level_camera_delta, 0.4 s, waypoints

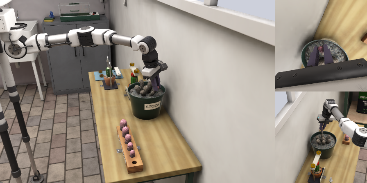R 94 524 1089, 23 97 10, -59 22 -78, 15. Camera 1455, 0 45 89, 100 0 0

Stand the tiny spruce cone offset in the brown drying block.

R464497367475524492498
